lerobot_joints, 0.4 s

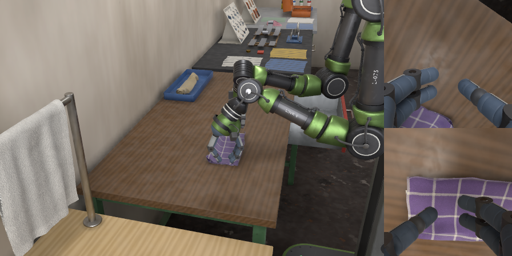R joints -23 2 104 -38 -107 -93, 462 -121 923, 0 7 -100, -26 96 6, 23, tips 0 -21 146, 12 20 147, -12 19 147. L joints -5 -11 124 -19 -77 -152, 442 224 963, 0 -1 -100, 91 42 0, 22, tips 0 20 145, 12 -19 146, -12 -19 147. Torso joints 723. Base. Camera 224 1233 1585, 28 -85 -45, -95 -30 -3
{"right_j1.pos": -22.8, "right_j2.pos": 2.5, "right_j3.pos": 103.7, "right_j4.pos": -37.9, "right_j5.pos": -106.5, "right_j6.pos": -93.0, "right_grip.pos": 18, "right_thumb_x.pos": 0.0, "right_thumb_y.pos": -20.5, "right_thumb_z.pos": 145.5, "right_index_x.pos": 11.5, "right_index_y.pos": 19.5, "right_index_z.pos": 146.6, "right_middle_x.pos": -11.5, "right_middle_y.pos": 19.3, "right_middle_z.pos": 146.6, "left_j1.pos": -4.9, "left_j2.pos": -10.9, "left_j3.pos": 123.6, "left_j4.pos": -19.0, "left_j5.pos": -77.1, "left_j6.pos": -151.6, "left_grip.pos": 18, "left_thumb_x.pos": 0.0, "left_thumb_y.pos": 20.2, "left_thumb_z.pos": 145.4, "left_index_x.pos": 11.5, "left_index_y.pos": -18.9, "left_index_z.pos": 146.4, "left_middle_x.pos": -11.5, "left_middle_y.pos": -19.5, "left_middle_z.pos": 146.7, "t1.pos": 723.2, "forward.pos": 0.0, "left.pos": 0.0, "turn_left.pos": 0.0}

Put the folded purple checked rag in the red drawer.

{"right_j1.pos": -24.0, "right_j2.pos": 3.6, "right_j3.pos": 102.1, "right_j4.pos": -38.3, "right_j5.pos": -107.6, "right_j6.pos": -91.2, "right_grip.pos": 24, "right_thumb_x.pos": 0.0, "right_thumb_y.pos": -27.5, "right_thumb_z.pos": 145.5, "right_index_x.pos": 11.5, "right_index_y.pos": 26.5, "right_index_z.pos": 146.6, "right_middle_x.pos": -11.5, "right_middle_y.pos": 26.3, "right_middle_z.pos": 146.6, "left_j1.pos": -5.0, "left_j2.pos": -11.0, "left_j3.pos": 123.6, "left_j4.pos": -19.1, "left_j5.pos": -77.1, "left_j6.pos": -151.6, "left_grip.pos": 18, "left_thumb_x.pos": 0.0, "left_thumb_y.pos": 20.0, "left_thumb_z.pos": 145.4, "left_index_x.pos": 11.5, "left_index_y.pos": -19.3, "left_index_z.pos": 146.7, "left_middle_x.pos": -11.5, "left_middle_y.pos": -20.0, "left_middle_z.pos": 146.9, "t1.pos": 723.2, "forward.pos": 0.0, "left.pos": -0.1, "turn_left.pos": 0.0}
